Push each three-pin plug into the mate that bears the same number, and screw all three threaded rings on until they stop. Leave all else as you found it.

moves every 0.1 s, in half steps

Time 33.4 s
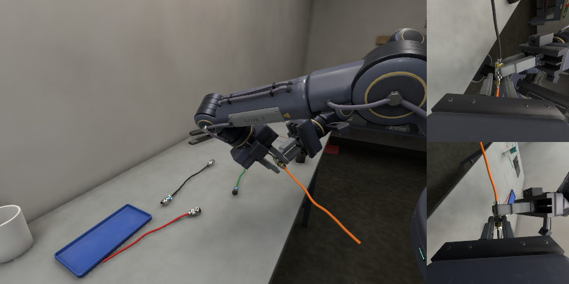C523 R541571383423548459450414492017e646503439 L543572378575565512564424508023e560511327

L545536505
L543534505
L532514504
L517494502
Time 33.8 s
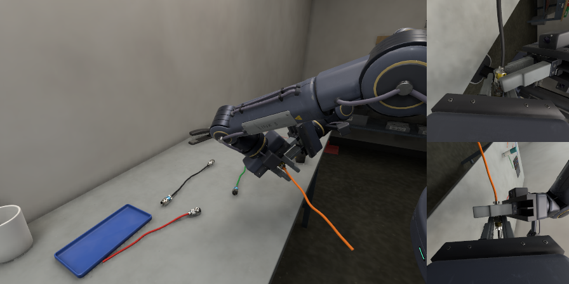C523 R541570383423548459451413492017e646503439 L552579379575565512564424508022e563508327

L493476498
L471466493
L459464492
L461468494
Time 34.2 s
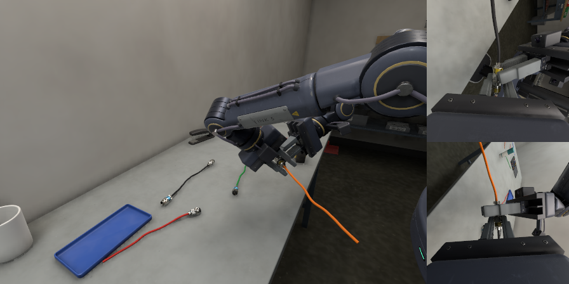C523 R540570383422547459452413493017e647504440 L547573379575565511564424508023e562509327

L476480494
L493494496500500500478
hold
L502500499
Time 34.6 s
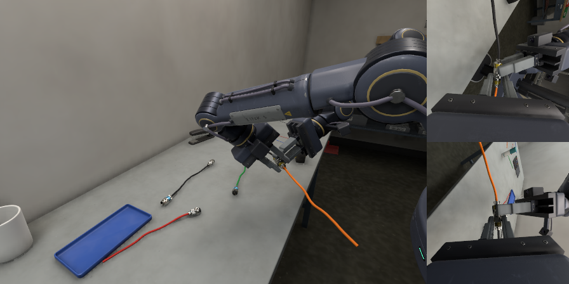C523 R541571383423548459451413492017e646503439 L544571378575565512564424508022e561511327

hold
hold
hold
L504500499501500502500
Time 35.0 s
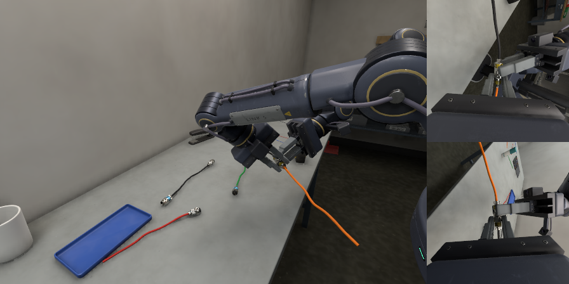C523 R541571383423548459451413492017e647503439 L544571378575565512565424508018e560511327

R501498498499500498500 L502500499500500508500
R501498498500500494500 L502500499498500517500
R501498498502500491500 L502500499498500523500
R501498498500500494500 L502500499498500523500
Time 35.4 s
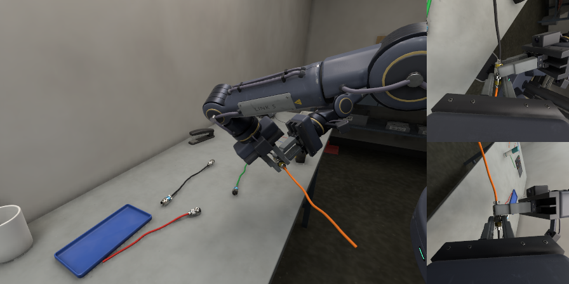C523 R541570383425551459447416491017e647503439 L544572378566574511574433509018e564506326

L500498500
L500498500499500504500
hold
hold
hold
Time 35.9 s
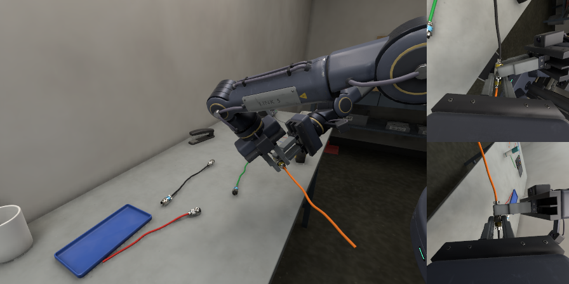C523 R541570383425552459447416492017e646503439 L543572378564577510576436509018e566504326

hold
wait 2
R502500499502500491504
R502500499502500485500
R501500498504500483500
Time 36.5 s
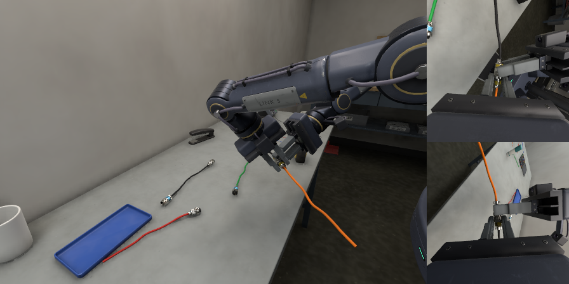C523 R541570383429557459441420491017e646502438 L543572378564577510576436510018e566504326

R501500498504500483500
R501500498504502483500
R502500499502502483500
hold
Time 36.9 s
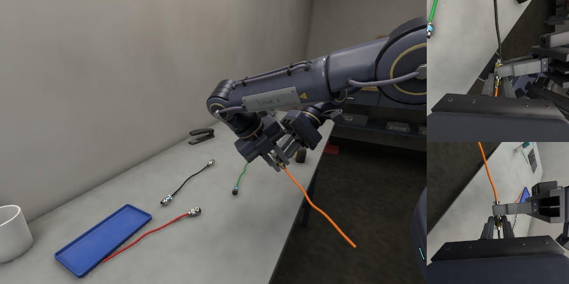C523 R541570383436566461432428490017e645500434 L543572378563577510576436510018e566504326

hold
hold
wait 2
R501500498502500499490 L502498499500500500512
hold
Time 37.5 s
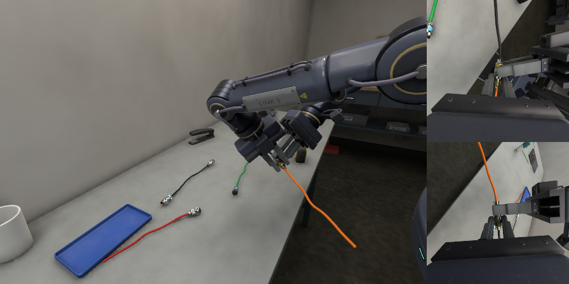C523 R541570383436566461432428490017e645500434 L543572378563577510576436510018e566504326

hold
hold
L501498498
hold
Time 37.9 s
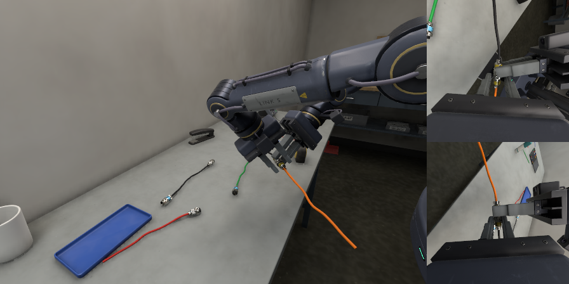C523 R541571383436567462431428489017e644499434 L543571378563577510576436510030e566504326

L500494492
L494486483
R502500499497502497500 L484478469501500502500
R501506498496506491500 L477472452503502503500
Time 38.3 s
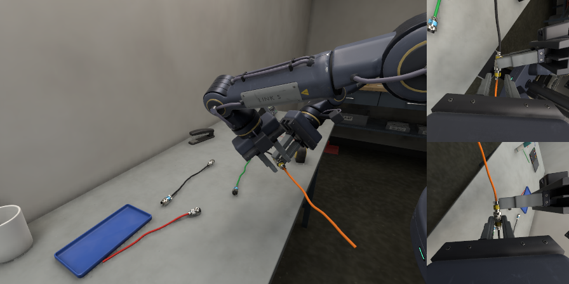C523 R541571383437567461430429491017e644500434 L541568373563577510577437509030e566503324

R502514493493514479500 L464478449505508511507
R503522489489522466500 L447494462507516521500
R501530487486530456500 L429514488510524532500
R501534487487536452500 L414532510513530542500
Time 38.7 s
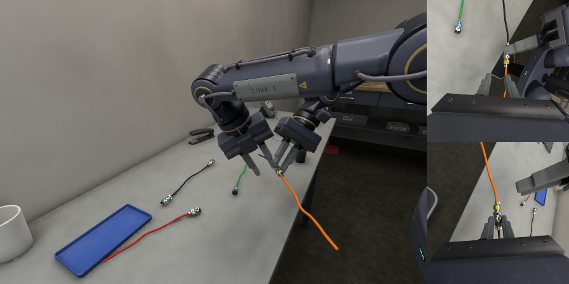C523 R541577381451580465413451511017e639498428 L527569368548587508588452494032e565503321

R502536485489540449500 L402540521513536548500
R504536484491540451500 L401540526511540549500
R505536486494540454500 L402540528506540548500
R503540487497540457500 L402540528502542549500
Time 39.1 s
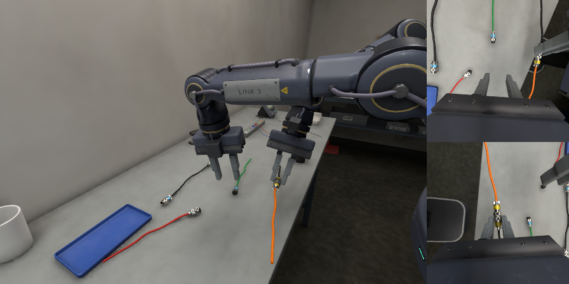C523 R541585378473592472410486541017e627499417 L505578373517598505592486464037e561510328

R503550489499534465500 L399540526500542549500
R504560493500522475500 L401540526498542548500
R503564497500514485500 L400540528494542547500
R502558499 L402540528489542546500
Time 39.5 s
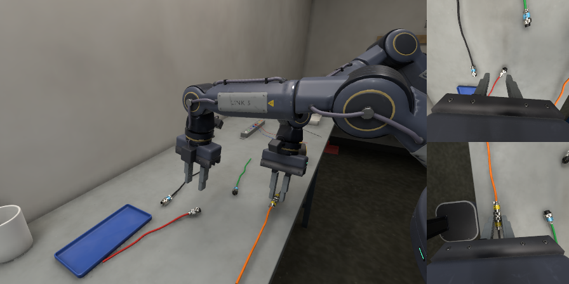C523 R541599377484596475416500555017e618505411 L483587379484599501576513437037e559519335

R502542499 L403538525485540547500
R502524499 L411534523484536543500
R502510499500500500513 L427528521486530535500
L448522516490522525500
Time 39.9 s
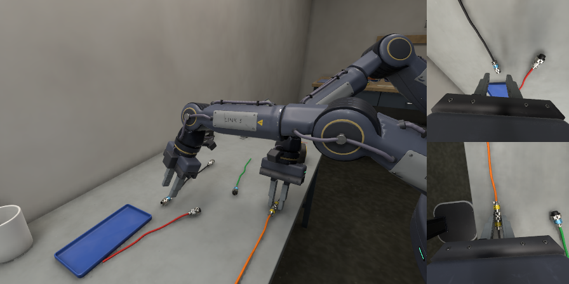C523 R541603377484596475416500555017e616508411 L465594384458591498553523418037e556532341

L470512510494512516500
L489504505498504509500
hold
hold
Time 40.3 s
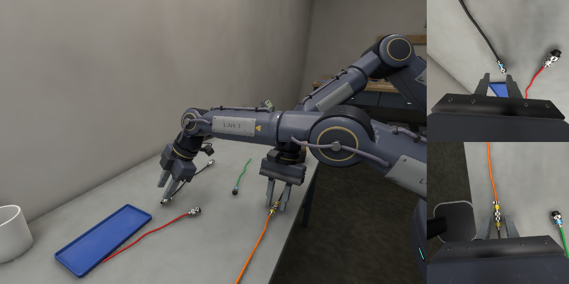C523 R541604377484596475416501555030e616508411 L462595385453588498548525416037e556536343

hold
hold
R502484499500502500500 L504498499
R501470502498506499500
R495458505495520495500
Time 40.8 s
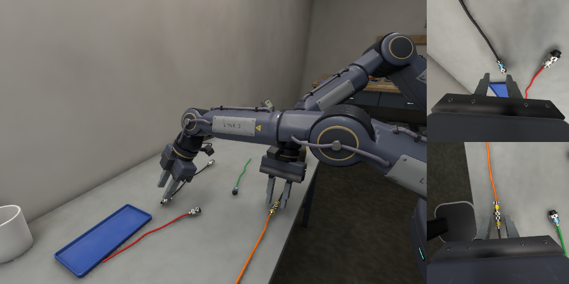C523 R541601377484596475418501557030e617507411 L462595385453588499548525416037e556536343

R490454511491536490500
R487460514488552487500
R484470517485562483500
R480478518483566482500
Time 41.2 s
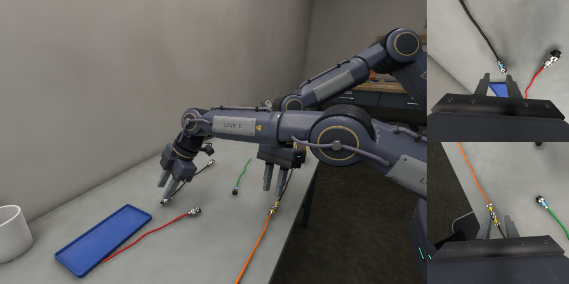C523 R538592380484595472444514582030e618505410 L462595385453588499548525416037e556536343

R480484518482564480500
R480486518482566480500
R481488515482566480500
R482490517482564478500
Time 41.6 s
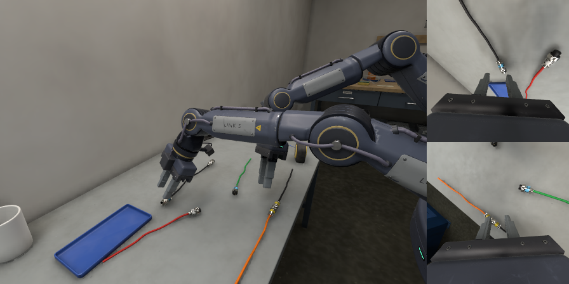C523 R533590383484593468493531595030e616506408 L462595385453588499548525416037e556536343

R482492519484564477500
R480494520484566477500
R481496515483566475500
R482500517483564475500
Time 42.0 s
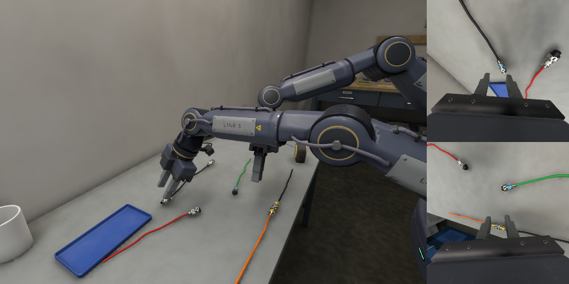C523 R528588388484592464544540581030e613509407 L462595385453588499548525416037e556536343

R482502517483562475500
R482504517483562475500
R482506517483562473500
R480508520483564473500
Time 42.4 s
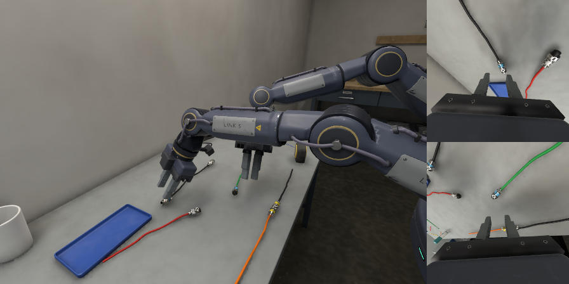C523 R524589391483590460582535545030e609515407 L462595385453588499548525416037e556536343

R480510518483562473500
R482514517482562472500
R482516517482562472500
R482518517482560472500
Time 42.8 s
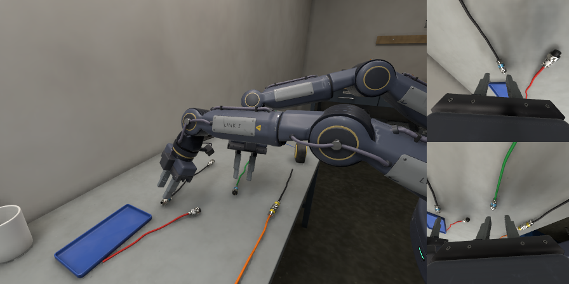C523 R519593395483588456598518498030e605522407 L462595385453588499548525416037e556536343

R483520515483554473500
R488516509489540480500
R494512508493528487500
R499504504497514495500
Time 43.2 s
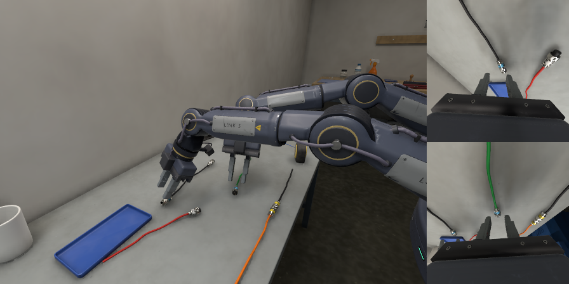C523 R516597398482587453594500465030e602530408 L462595385453588499548525416037e556535343

R502500501
hold
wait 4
R504498499
hold
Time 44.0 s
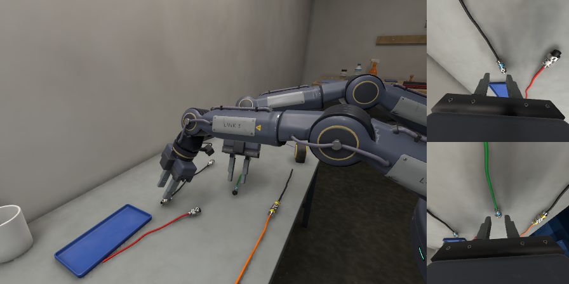C523 R516597398482587453593500464030e602530408 L462595385453588499548525416037e556536343

hold
hold
L505500497
R504500499500498500500 L505504497501496502500
R504502499 L503510497501494502500
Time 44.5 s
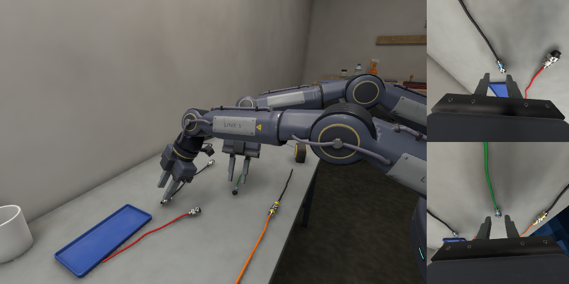C523 R516597398482587453593500464030e602530408 L462596384452588498549525417037e556535343

R502504499500496500500 L503516497501494502500
R502504499500494500500 L503520495
R504506499 L503520497500498500478
R504504499500496500500 L503518497
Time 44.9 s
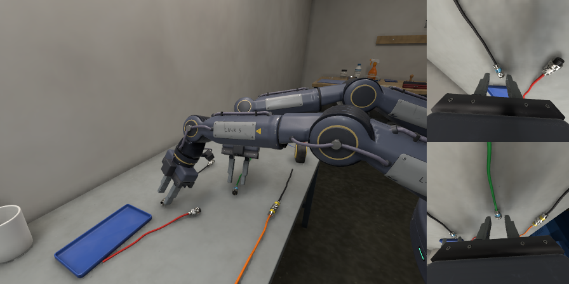C523 R516598398484587453594500467030e601533408 L462600384452588497552526418037e556536343

R504506499500496500500 L504512499
R504506499 L504508499
R504504499500498500500
R504504499 L504500499
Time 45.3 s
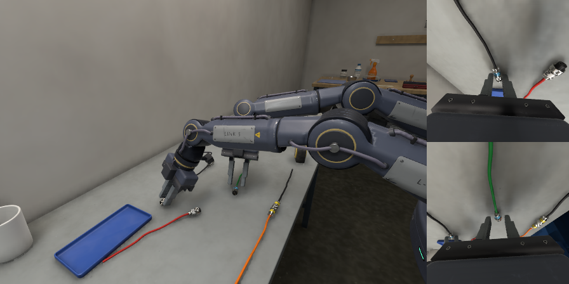C523 R516599398485587452595500469030e600534408 L462602384452588497552526418017e556537343

R504504499 L504502499498502501500
R502506501 L509504496495504497500
R502506501 L516504490492506494500
R504504499 L524504481489510488500
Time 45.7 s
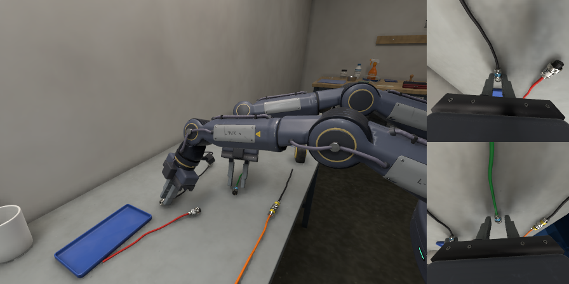C523 R516601398485587452595500470030e600535408 L463602384453588496550523416017e556537343

R503504497 L531504475483514484500
R503504497 L532504473479516483500
R502506499 L531502475479514485503
R502504501 L526502481484512488500
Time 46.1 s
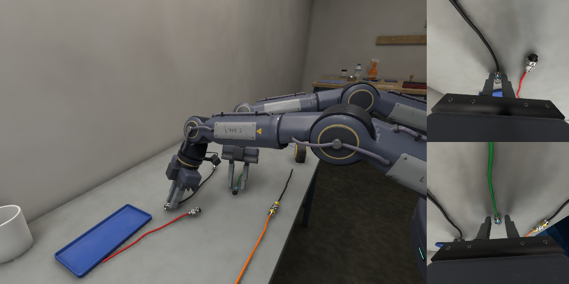C523 R516602398485587452595500470030e600536408 L469603379462592488542506410017e556535343

R504504499 L519502487490508492500
R504504499 L512504491495504495500
R504504499 L507504496
L503504497
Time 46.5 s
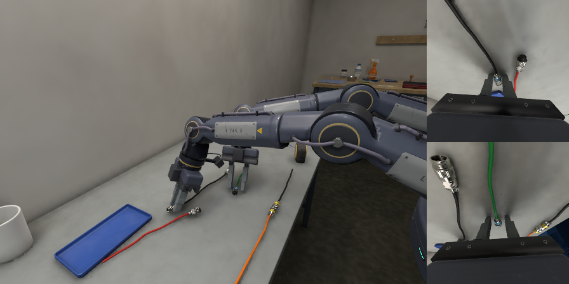C523 R516604398485587452595500470030e600536408 L471604377465593485539500408020e556535343

R502502499 L504504499
R502500499
hold
hold
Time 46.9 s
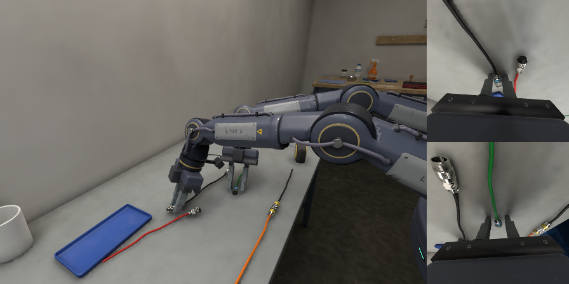C523 R516604398485587452595500470030e599537408 L471604377465593485539500408020e556535343

hold
hold
hold
L502498499500500500506
hold
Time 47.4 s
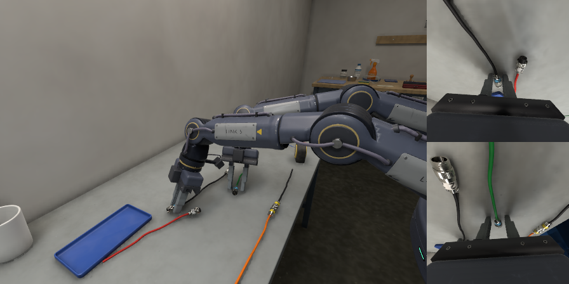C523 R516604398485587452595500470030e599537408 L471604377465593485539500408020e556535343

hold
hold
hold
hold
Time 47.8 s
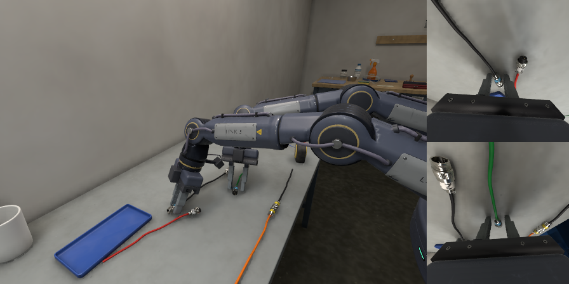C523 R516604398485587452595500470030e599537408 L471604377465593485539500408026e556535343

hold
L504496499
L499496498
L492496494
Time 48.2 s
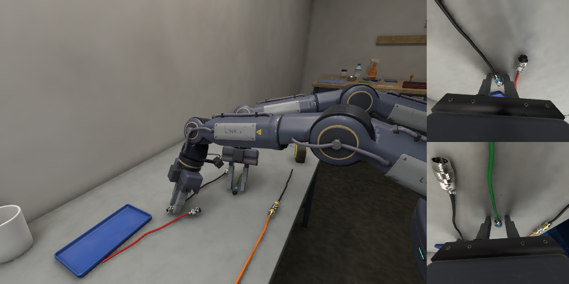C523 R516604398485587452595500470030e599537408 L470604377465593485539500408026e556536343

L492500494
L497500497
hold
hold
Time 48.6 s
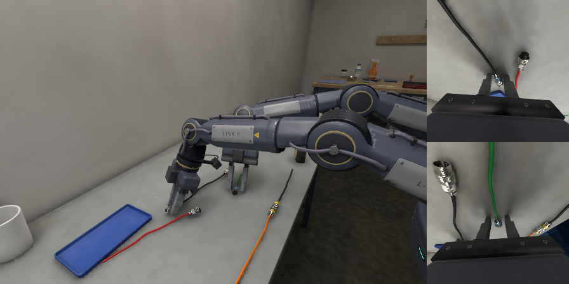C523 R516604398485587452595500470030e600537408 L469604376465593485539500408026e555538343

R504500499500500500470 L504498499500500500474
hold
hold
hold
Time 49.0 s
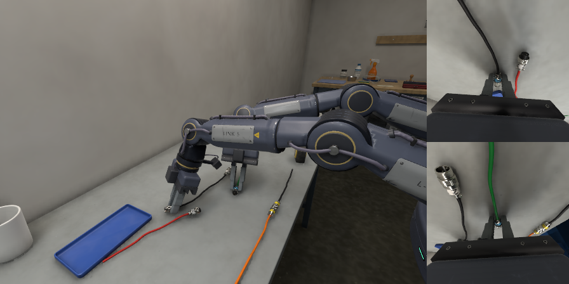C523 R516604398485587452595500469015e600536408 L469604376466593485539500408017e555538343

R504500499500500500500
hold
hold
hold
L503498497500500500522
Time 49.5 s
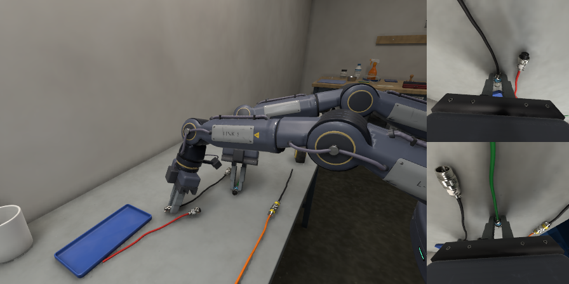C523 R516604398485587452595500469014e600536408 L469604376466593485539500408017e555538343

hold
hold
hold
hold
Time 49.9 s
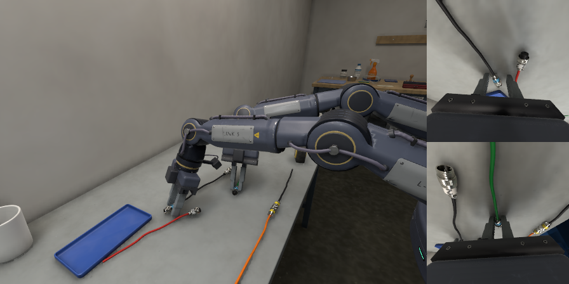C523 R516604398485587452595500469014e600536408 L469604376466593485539500408039e555538343

hold
hold
hold
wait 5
L499496498499502502500
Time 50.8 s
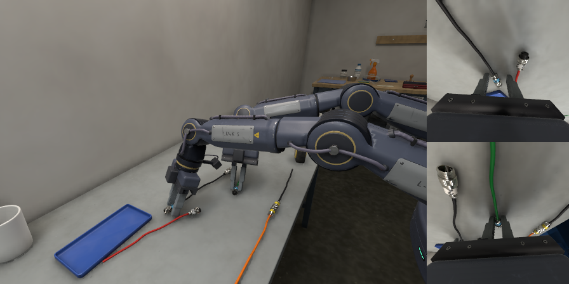C523 R516604398485587452595500469014e600536408 L469604376465593485539500408039e555538343

L495496497499504504500
L495496495499504504500
L495498495497504505500
L499500496
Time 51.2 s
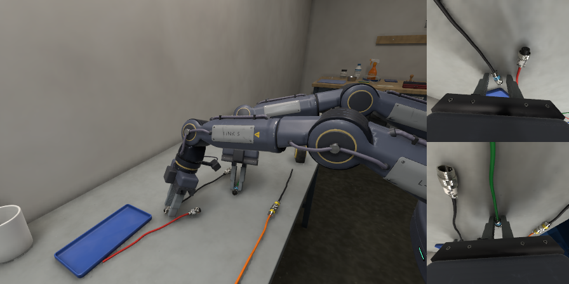C523 R516604398485587452595500469014e600536408 L467604376462591485536499407039e555537343

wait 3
L503498497500500500462
hold
hold
L502498499
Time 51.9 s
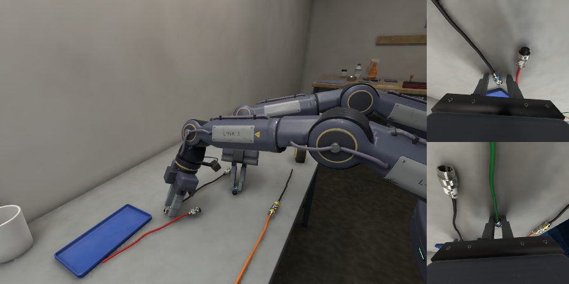C523 R516604398485587452595500469014e600536408 L468604375462591485536499407039e555537342

hold
hold
L504500499
hold
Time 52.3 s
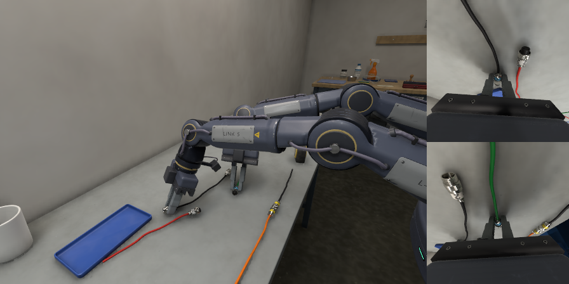C523 R516604398485587452595500469014e600536408 L467604375462591485536499407017e555537343

hold
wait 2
R504492499 L504484499
R504482499 L504464499500502500500
R502466499 L508436500500506500500
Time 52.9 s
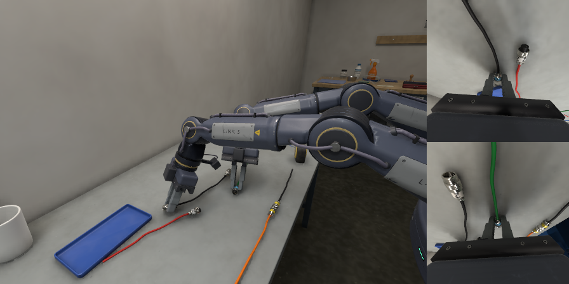C523 R516603398485587452595500469014e600535408 L467601376462591485535499406017e556536342

R504454499 L513414501502510499500
R509452502 L520404505502516499500
R516456506498502501500 L526402506499524498500
R526462514497506503500 L531400507499530498500
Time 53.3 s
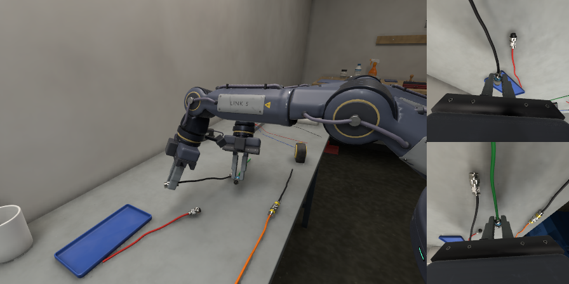C523 R517593399485586452595500469014e602530408 L471582377461592490523500403017e559522339

R536468518495506503500 L532402504499532498500
R540472519495506503500 L537418507499536496500
R540476520494508502500 L539432506498544494500
R542476520494508502500 L543446505498552492500
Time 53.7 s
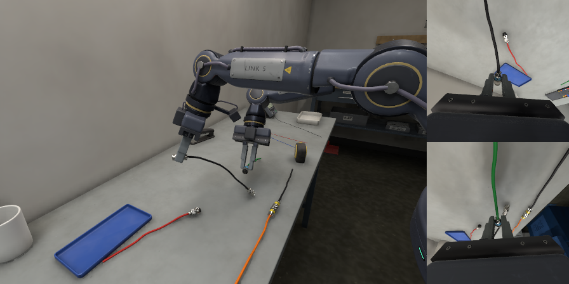C523 R525587403480584450593501464014e610517413 L478564378462593501495499400017e565509332

R544476519495508503500 L547456506497560490500
R542474520495506503500 L547464506500562492500
R540474520494506502500 L547466504501562496500
R540476520494508502500 L549466504501562498500e503476450
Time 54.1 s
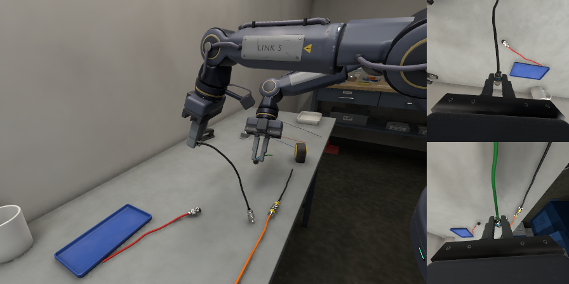C523 R534582407475581447591501459014e619507417 L488555379471594516451499413017e568500322

R542476520495508503500 L551464505502564499500
R542474520495506503500 L549464506504564501500
R543474522494506502500 L551470505507564502500
R542474520494506502500 L555484506505564503500
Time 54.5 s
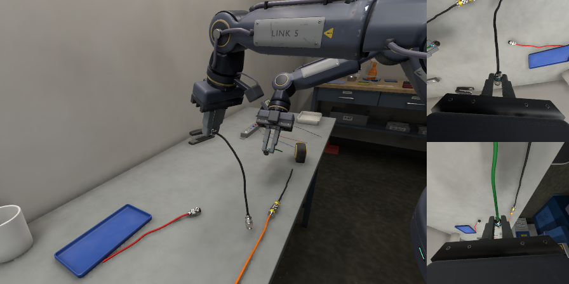C523 R542577412470579446588501453014e629500421 L498548381481593530416501446017e569496312

R542474520494506502500 L562502507503564503500
R540476520492508502500 L569524511502564499500
R538478519492508502500 L573542512501564498500
R530480511489506505500 L575552511503564497500
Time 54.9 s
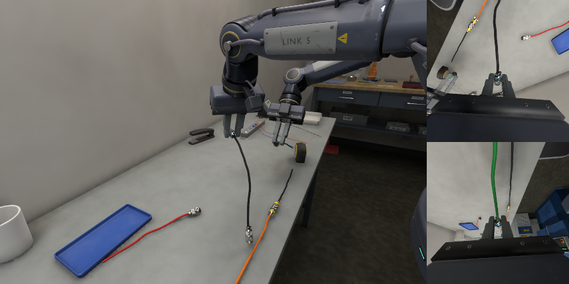C523 R551572416466575443586500448014e638496423 L512553383497593537400501491017e569495305

R519486501486502508500 L577552511505564497500
R505496488480502511500 L577552511508562498500
R493502479477502514500 L576550513512558497500
R487502474475500517500 L572544523519548495500
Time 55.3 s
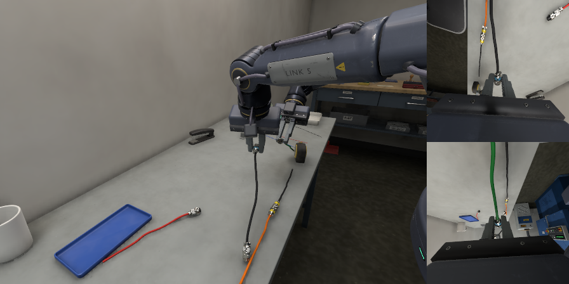C523 R552571415459563434585500447014e641497428 L529565386517590540407501537017e566497301

R488502476475500517500 L562532533523536492500
R491502482480500511500 L546518534520520491500
R495500489487500507500 L528508530516508492500
R500500492 L516502514
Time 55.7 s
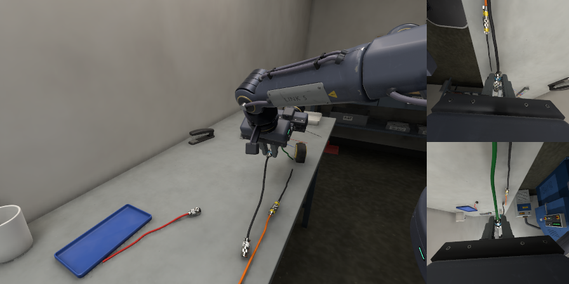C523 R550571411454549426585500447014e640501432 L539570393531582548415500553017e562501300

hold
L502496499
hold
hold
